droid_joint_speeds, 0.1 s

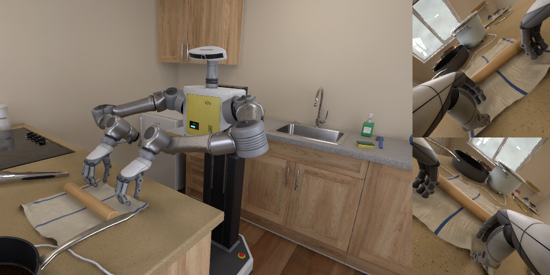R joints 61 51 -70 122 37 -82 83, 629 -123 938, 1 0 -100, 100 4 1, 29, tips 15 28 134, 25 74 136, 6 73 135, -12 74 132. L joints 76 48 -86 121 40 -76 95, 627 72 938, 0 0 -100, -100 6 0, 30, tips 15 -28 134, 25 -74 135, 7 -74 135, -11 -74 132. Torso joints 714. Base. Camera 1099 744 1400, -77 -57 -28, -60 80 4

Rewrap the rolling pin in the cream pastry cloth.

[-0.05, -0.01, -0.02, -0.07, -0.05, 0.07, -0.03, 0.72, 0.000, 0.000, 0.000, 0.000, 0.000, 0.000, 0.000, 0.000, 0.000, 0.000, 0.000, 0.000, -0.05, 0.00, -0.02, 0.00, -0.06, 0.01, 0.01, 0.71, 0.000, 0.000, 0.000, 0.000, 0.000, 0.000, 0.000, 0.000, 0.000, 0.000, 0.000, 0.000, 0.000, 0.000, 0.000, 0.00]
